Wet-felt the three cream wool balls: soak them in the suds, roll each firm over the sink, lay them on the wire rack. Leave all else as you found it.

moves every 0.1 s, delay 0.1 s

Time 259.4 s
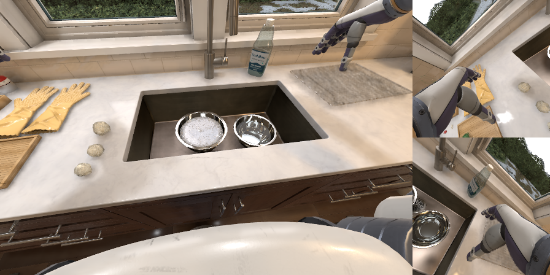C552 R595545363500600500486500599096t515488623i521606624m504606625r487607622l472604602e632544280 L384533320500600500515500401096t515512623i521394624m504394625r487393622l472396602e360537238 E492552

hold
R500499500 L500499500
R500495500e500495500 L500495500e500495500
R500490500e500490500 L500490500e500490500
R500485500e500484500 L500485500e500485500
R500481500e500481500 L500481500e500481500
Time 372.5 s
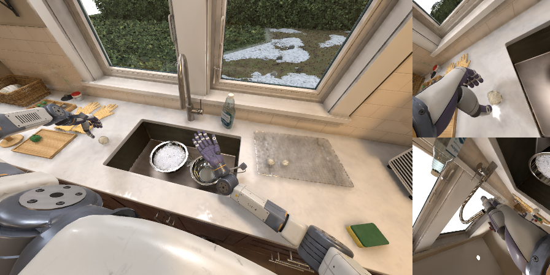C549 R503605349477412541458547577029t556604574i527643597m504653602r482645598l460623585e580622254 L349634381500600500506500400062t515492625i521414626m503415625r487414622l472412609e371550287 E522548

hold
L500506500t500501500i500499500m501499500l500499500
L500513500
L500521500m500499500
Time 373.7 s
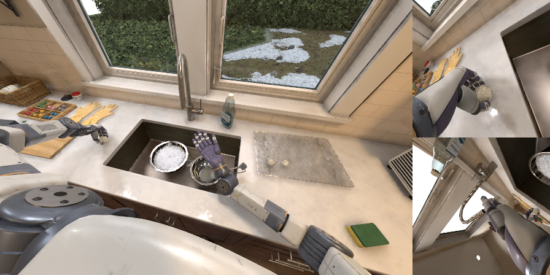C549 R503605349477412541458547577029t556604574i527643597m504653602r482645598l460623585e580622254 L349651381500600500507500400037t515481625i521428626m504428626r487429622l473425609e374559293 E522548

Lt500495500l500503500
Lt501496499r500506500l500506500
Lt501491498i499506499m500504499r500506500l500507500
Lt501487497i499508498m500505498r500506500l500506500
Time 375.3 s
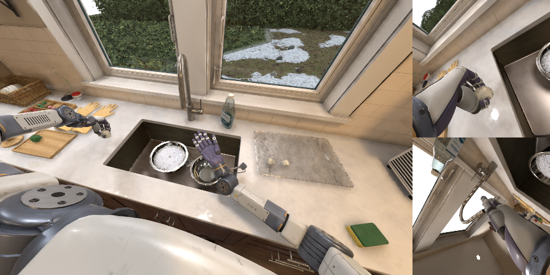C549 R503605349477412541458547577029t556604574i527643597m504653602r482645598l460623585e580622254 L364637380499600498492498400028t515477624i521433626m504433626r487440622l472438609e371549287 E522548

L568509495497520501500t500497500
L569509495497520501500
L568509495497520501500
L569509495497520500500
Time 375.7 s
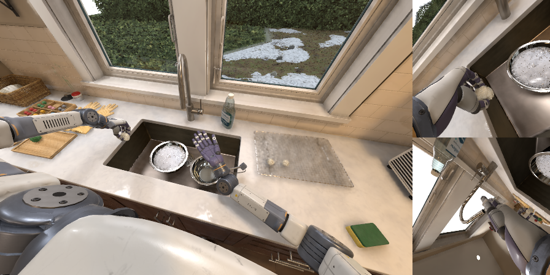C549 R503605349477412541458547577029t556604574i527643597m504653602r482645598l460623585e580622254 L391640378496600495465494406029t515477625i521433626m504433626r487440622l472438609e371550288 E522548

L568509494497519500500
L567509495497519501500
L567511495497519501500i500502500
L564517496497518501500e516525524
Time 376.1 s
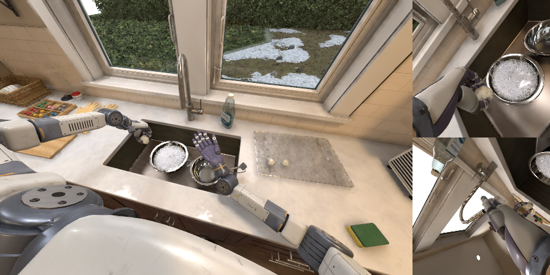C549 R503605349477412541458547577029t556604574i527643597m504653602r482645598l460623585e580622254 L418644376493599492441489420029t515477625i521433626m504433626r487440622l472438609e374557293 E522548

L554529498497515500500
L541540500498512500500l500501500
L524551501499507500500r500501500
L512556503500503500500
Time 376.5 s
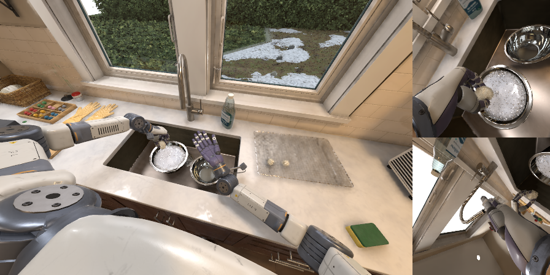C549 R503605349478412541458547577029t556604574i527643597m504653602r482645598l460623585e580622254 L438657375490599490427486433029t515477625i521433626m504433626r487440622l472438609e381569303 E522548

L504558504
L502555504
L501551503
L500545502
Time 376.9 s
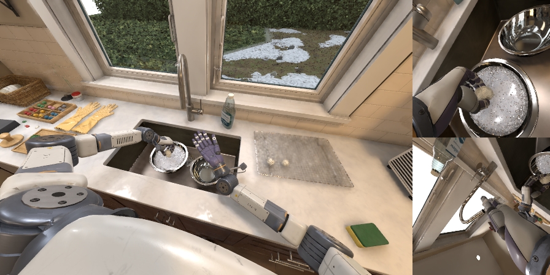C549 R503605349477412541458547577029t556604574i527643597m504653602r482645598l460623585e580622254 L440679376490599490426486434029t515477625i521433626m504433626r487441622l472439609e390582308 E522548

L500542500
L500539500
L500532500
L500523500
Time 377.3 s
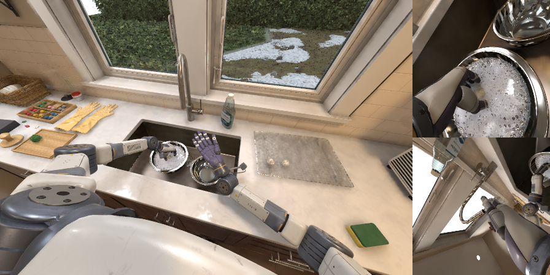C549 R503605349477412541458547577029t556604574i527643597m504653602r482645598l460623585e580622254 L440696376490599490426486434029t515477625i521433626m504433626r487441622l472439609e398593309 E522548

L500511501
L500504500
hold
hold
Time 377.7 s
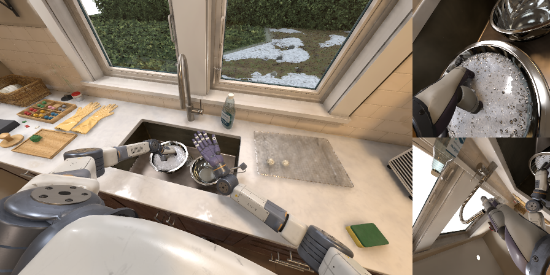C549 R503605349477412541458547577029t556604574i527643597m504653602r482645598l460623585e580622254 L440700377490599491426487434029t515477625i521433626m504433626r487441622l472439609e401598308 E522548

L502500503500500501500e503498505
L505501505e506498507
L506501502e504499504
L504501497
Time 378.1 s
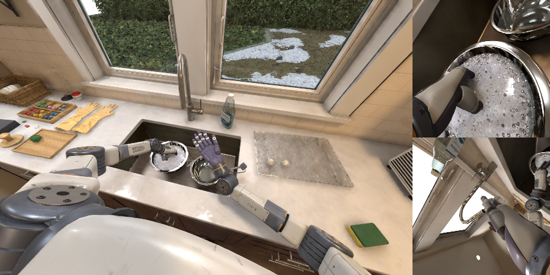C549 R503605349477412541458547577029t556604574i527643597m504653602r482645598l460623585e580622254 L441700378489599491426486434029t515477625i521433626m504433626r487441622l472439609e402597310 E522548

L500500493
L497500492
L496500496
L495500501
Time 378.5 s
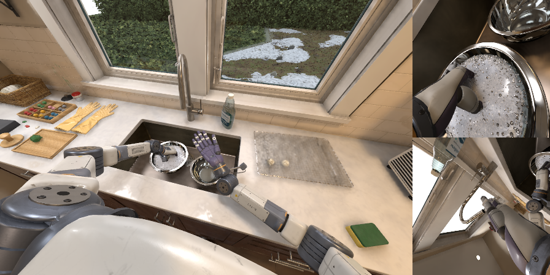C549 R503605349477412541458547577029t556604574i527643597m504653602r482645598l460623585e580622254 L441700375489599491426486434029t515477625i521433626m504433626r487441622l472439609e401597309 E522548

L495500507
L495500509
L495500508
L495500504
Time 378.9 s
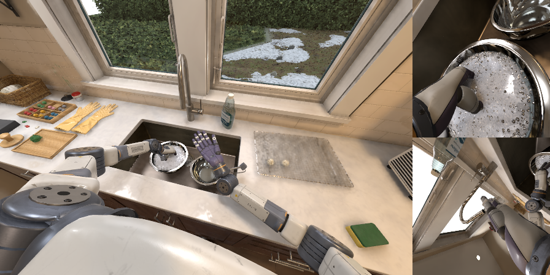C549 R503605349477412541458547577029t556604574i527643597m504653602r482645598l460623585e580622254 L439700378489599491426486434029t515477625i521433626m504433626r487441622l472439609e402598309 E522548

L495500499
L496500494
L499501493
L502501494
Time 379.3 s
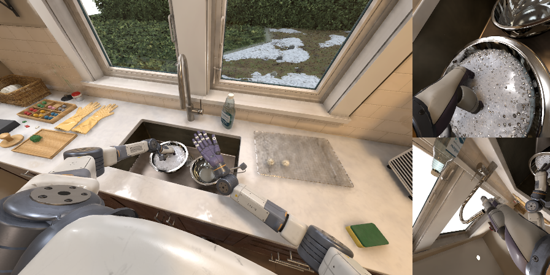C549 R503605349477412541458547577029t556604574i527643597m504653602r482645598l460623585e580622254 L438700377490599491426486434029t515477625i521433626m504433626r487441622l472439609e401598309 E522548

L505500499
L506500503
L505500503
hold
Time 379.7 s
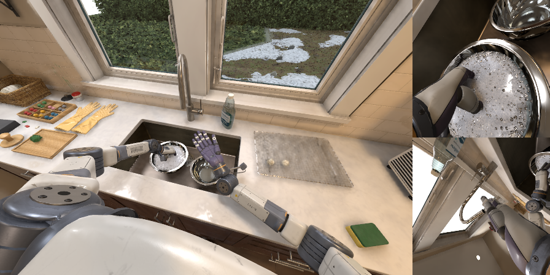C549 R503605349477412541458547577029t556604574i527643597m504653602r482645598l460623585e580622254 L440700377490599491426486434029t515477625i521433626m504433626r487441622l472439609e401597309 E522548

hold
hold
L500492500
L500482500
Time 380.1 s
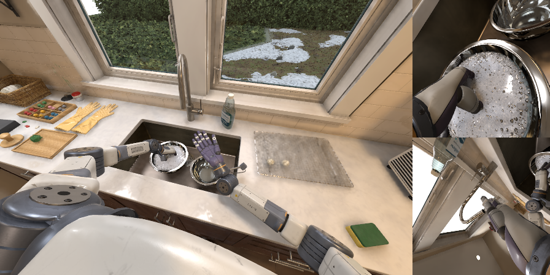C549 R503605349477412541458547577029t556604574i527643597m504653602r482645598l460623585e580622254 L440700377490599491426486434029t515477625i521433626m504433626r487441622l472439609e402598309 E522548

L500466501
L501454500
L500447500e476464500
L501446499
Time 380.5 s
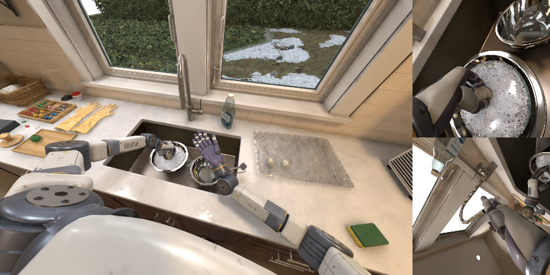C549 R503605349477412541458547577029t556604574i527643597m504653602r482645598l460623585e580622254 L440686377489599491426486434029t515477625i521433626m504433626r487441622l472439609e395589309 E522548

L503446498500501500500
L506445495500502499500
L511442490500503499500
L515439485500503498500
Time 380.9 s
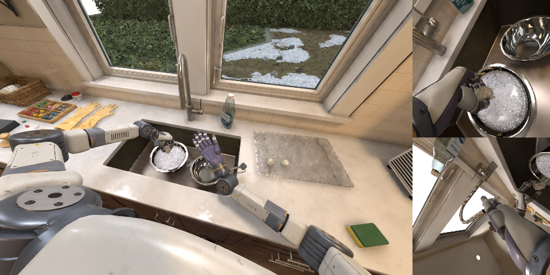C549 R503605349477412541458547577029t556604574i527643597m504653602r482645598l460623585e580622254 L441664375490599492425487435029t515477625i521433626m504433626r487441622l472439609e386576307 E522548

L519438481501504498500
L522438479501505497500
L523440478501505497500
L523440478501505497500
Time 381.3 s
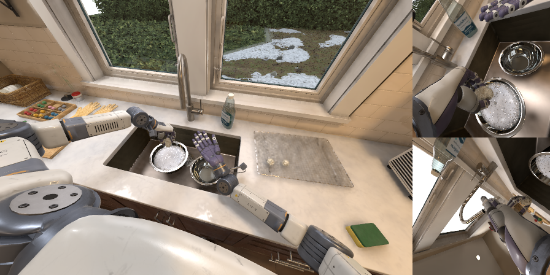C549 R503605349477412541458547577029t556604574i527643597m504653602r482645598l460623585e580622254 L449639368492600494421490439029t515477625i521433626m504433626r487441622l472439609e380565302 E522548

L524439478501505497500
L526441478501505497500
L534448478501505498500
L542456478501505498500
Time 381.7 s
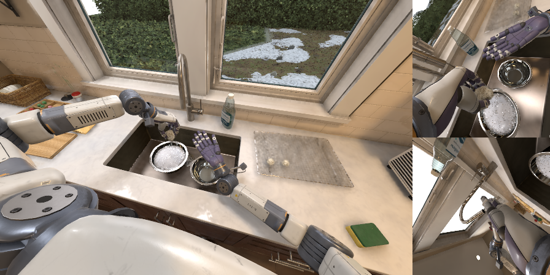C549 R503605349477412541458547577029t556604574i527643597m504653602r482645598l460623585e580622254 L459615359495600497417495445029t515477625i521433626m504433626r487441622l472439609e377559298 E522548

L550470480501505498500e515508523
L554483482501504498500
L558494484501503498500
L558501485500503498500
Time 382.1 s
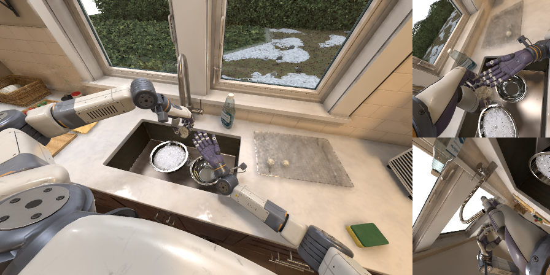C549 R503605349477412541458547577029t556604574i527643597m504653602r482645598l460623585e580622254 L479604351498600499414497450029t515477625i521433626m504433626r487441622l472439609e382561306 E522548

L551507488500503498500
L541513490
L524519494501501499500
L510523497
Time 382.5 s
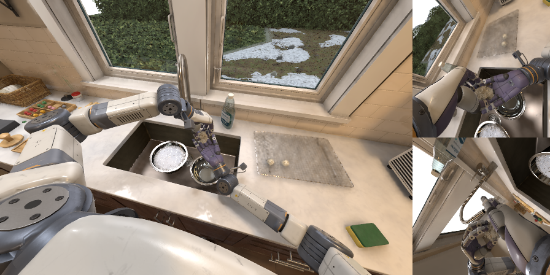C549 R503605349478412541458547577029t556604574i527643597m504653602r482645598l460623585e580622254 L498608347499600499412499452029t515477625i521433626m504433626r487441622l472439609e395570318 E522548

L501523499
L500520500r500499500
L500511500t500500499i500498500m500498500r500494501l500494501
Lt500506500i500490500m500490500r500484501l499486501
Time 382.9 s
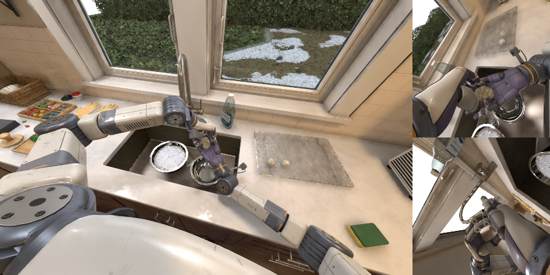C549 R503605349477412541458547577029t556604574i527643597m504653602r482645598l460623585e580622254 L500616346500600500412500453029t515478625i521433626m504433626r487440622l472438609e398574319 E522548

Lt500510500i500486500m500485500r500480500l500482500
Lt500510500i500488499m500487500
Lm500493499r500491499l501489499
Lt500502500
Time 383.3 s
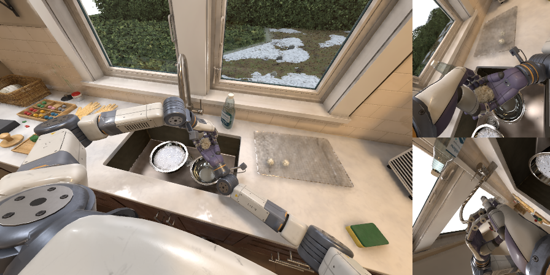C549 R503605349477412541458547577029t556604574i527643597m504653602r482645598l460623585e580622254 L500616346500600500412500453054t515488625i521419626m504418626r487420622l472420610e397574319 E522548

hold
hold
L500495500
L501489501
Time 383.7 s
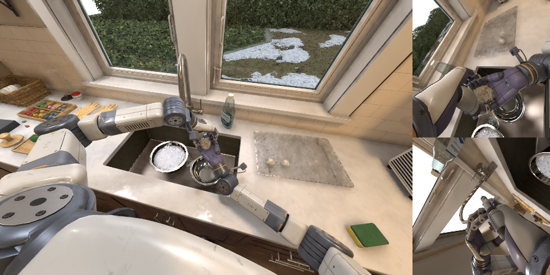C549 R503605349477412541458547577029t556604574i527643597m504653602r482645598l460623585e580622254 L500616346500600500412500453056t515489625i521417625m504417625r487417622l472415609e397574318 E522548

L501481501
L502476501
L502478501
L501484500
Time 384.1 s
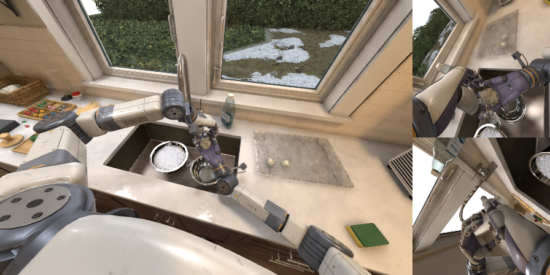C549 R503605349477412541458547577029t556604574i527643597m504653602r482645598l460623585e580622254 L500608347500600500412500453056t515489625i521417625m504417625r487417622l472415609e398571320 E522548

L500492500e501494502
hold
hold
hold
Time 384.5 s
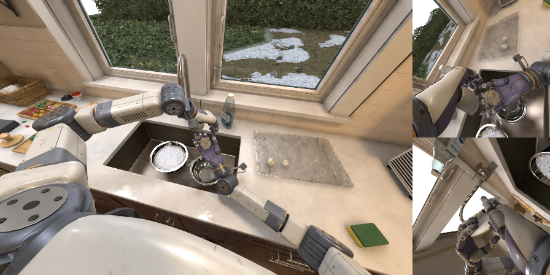C549 R503605349477412541458547577029t556604574i527643597m504653602r482645598l460623585e580622254 L500606347500600500412500453056t515489625i521417625m504417625r487417622l472415609e398570321 E522548

hold
hold
Lt504499500i500498500m500500501
Lt528484499i501488499m500490502r500496500
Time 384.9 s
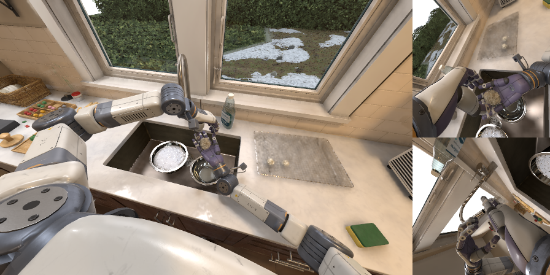C549 R503605349477412541458547577029t556604574i527643597m504653602r482645598l460623585e580622254 L500606347500600500412500453056t515489625i521417625m504417625r487417622l472415609e398570321 E522548

Lt550461487i502466492m500469500r499480499l498494498
Lt549439470i504451479m501448490r497459492l493480491
Lt521431456i504456475m501446478r496454484l490471484
Lt491443461i503475481m501463478r497466482l491474482
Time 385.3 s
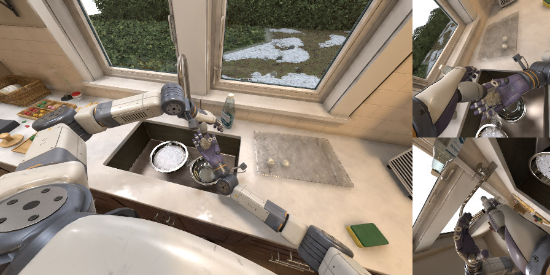C549 R503605349477412541458547577029t556604574i527643597m504653602r482645598l460623585e580622254 L500606347500600500412500453052t572441606i524374612m504374622r485385618l468401604e398570321 E522548

Lt485468477i502489490r498484489l495484487
Lt487487491m500494494r499490491
Lt493497499r499493494l499495495
L499503499501500498500t496498500i500499498r500495495
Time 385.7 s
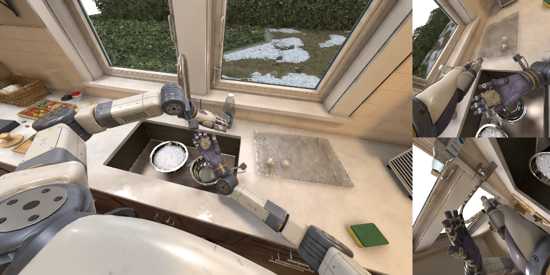C549 R503605349477412541458547577029t556604574i527643597m504653602r482645598l460623585e580622254 L500606347500600500412500453030t558397574i527356597m504347603r483359601l461379588e398570321 E522548

L497509496503500493500
L494518492507500487500l499499498
L490527487512499479500i500499498r500501500
L489531484513499476500t501500500r500501500
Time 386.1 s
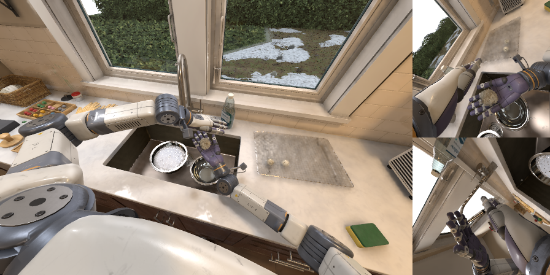C549 R503605349477412541458547577029t556604574i527643597m504653602r482645598l460623585e580622254 L499611345512599507413514453028t556396574i526358599m504347602r483358601l460377586e393571316 E522548

L490527484511500479500r499497496l500499499
L494521489508501484500r499495494
L497517492507501487500t501500500l500498498
L497518493507500488500t499500500l500498498
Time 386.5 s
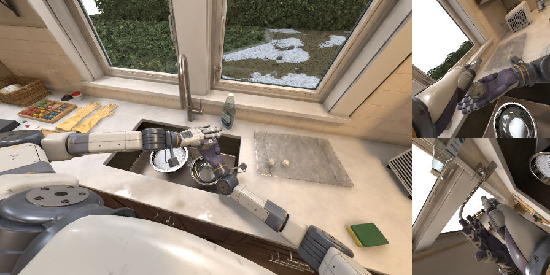C549 R503605349477412541458547577029t556604574i527643597m504653602r482645598l460623585e580622254 L497620340538590520421543457028t556396574i526359600m504347602r483359602l460377586e381572302 E522548

L496518492506500489500t499500500
L496522493505500491500t497499500r500497496e497529475
L496526495504500494500t500500501
L498525497502500497500t499500500l500501500
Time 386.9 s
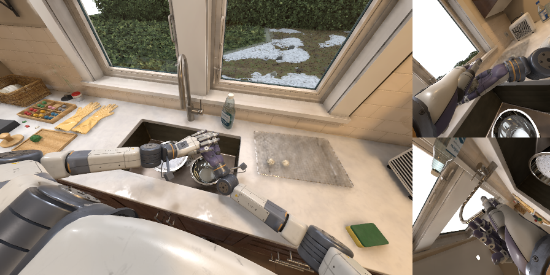C549 R503605349477412541458547577029t556604574i527643597m504653602r482645598l460623585e580622254 L496628338551582527428557461028t555396574i526359600m504347602r483358601l460376584e379580292 E522548

L500520501t502501500r500501500
L507512508t498499500r500501500l500501501
L511506515t500499500r500500499
L498502523r500496493
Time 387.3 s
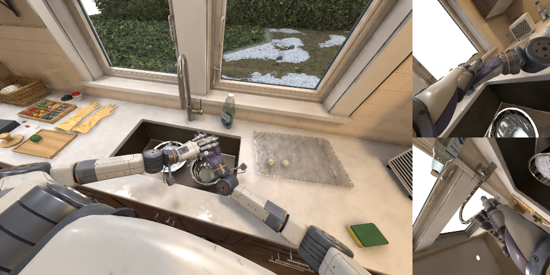C549 R503606349477412542458547577029t556604574i527643597m504653602r482645598l460623585e580622254 L497634339552580528429559462028t556396574i526359600m504347602r483359602l460377584e380589288 E522548

L480502524r500495492
L472502507t499500500r499495492
L476502485r500499498
L495502469i500497496r500501500
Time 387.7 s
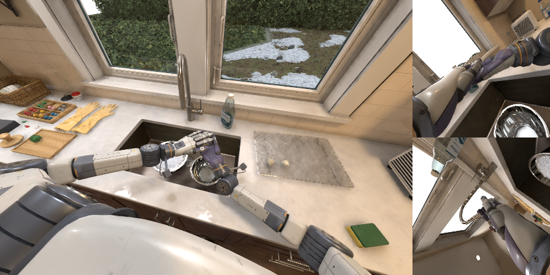C549 R503606349477412541458547577029t556604574i527643597m504654602r482645597l460623585e580622253 L491634344552581528429559462029t556396574i527358599m504346601r482356599l460377585e379586288 E522548

L515501465m500501501
Rl500500499 L528501480
L529502501i500498497r501500499
L514503524i500499498r501500498
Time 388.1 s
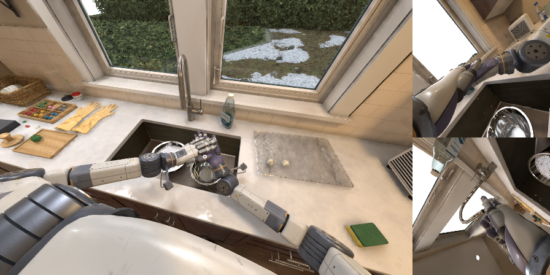C549 R503606349477412541458547577029t556604574i527643597m504653602r482645597l460623585e580622254 L496634335552580528429559462029t555396574i527357598m504347602r482357600l460377585e378589284 E522548

L495503535r501499497
L477502529r501499497
L470501511r500499496
Rl500500501 L477501487r499495492
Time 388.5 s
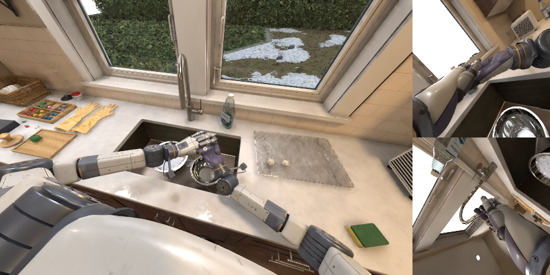C549 R503606349477412541458547577030t556604574i527643597m504654601r482645597l460623585e580622253 L494634345552580528429559462029t555396574i527358599m504346601r483358601l460377585e381588290 E522548

L492502469i500497496r499498496
L513502466i500497495r500499499
L527502477i500497496m500502502r500501503
L528501501i500498497m500502503r500501502
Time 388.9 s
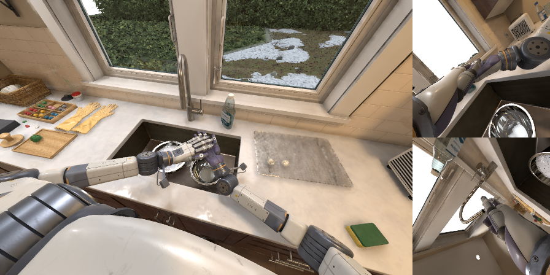C549 R503605349477412541458547578029t556604574i527643597m504653602r482645597l460623585e580622254 L493634336552580528429559462029t555396574i527358599m505346601r482354595l460377585e377588282 E522548

L518501522i500499498r500502503
Rl500500499 L497502534i500498497m500500501
L479502532i500498497r501502503
L470502513m499501500
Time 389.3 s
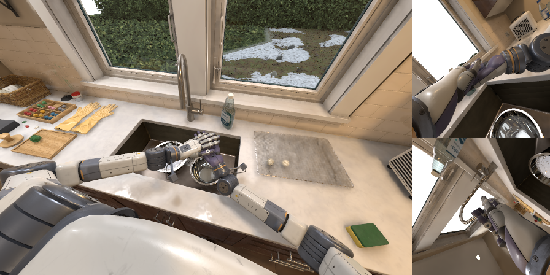C549 R503606349477412541458547577029t556604574i527643597m504654602r482645598l460623585e580622253 L497634343552581528429559462029t555396574i526359600m505345601r482355597l460377585e381590289 E522548

L474502490m499502502r501500500
L492502471i500497496m499501501r500500499
Rl500500501 L511502464i500497496m500501501
L526502476i500497495m500502502
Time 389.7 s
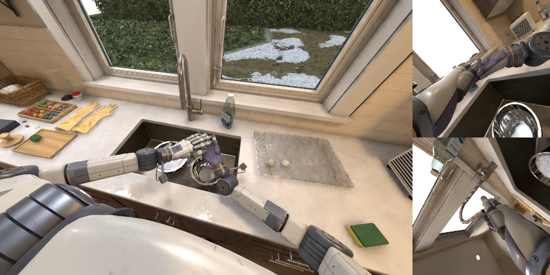C549 R503605349477412541458547578029t556604574i527643597m504653602r482646597l460623585e580622254 L491634339552580528429559462029t555396574i527358599m504345600r483356598l460377585e377586284 E522548

Rr500499501 L529502496i500498498
L518501520m500501501
Rl500500499 L500502534i500498498
L480502532i500499498m500499499r501502503
